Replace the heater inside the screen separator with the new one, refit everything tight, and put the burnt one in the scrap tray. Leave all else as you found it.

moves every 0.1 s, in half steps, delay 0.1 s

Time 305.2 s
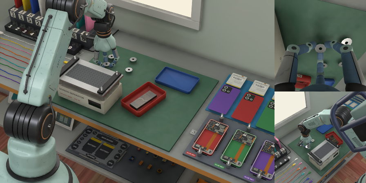C542 R462789627500600500577500563024t500480646i518510646m483510647e441679557

R495408496500488500500m507496497
R495414496497472499500i493497497m508495496
R496420497497442499500t500506498i492496497m509494496
R494424497500414500500
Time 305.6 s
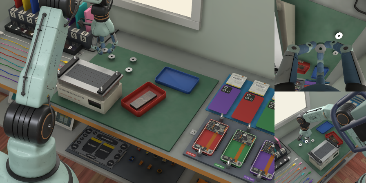C542 R461769626500600500559500581024t500480646i518510646m483510647e438671550

R486432487500402500500
R477436478499394498500
R463456466499394498500
R454476457497394499500
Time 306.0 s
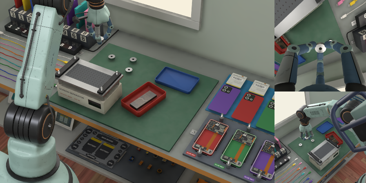C542 R456756621501600501485499599024t500480646i518510646m483510647e435663542

R448490451498392501500
R444498448498392501500
R443502447499392498500
R444502448500394500500
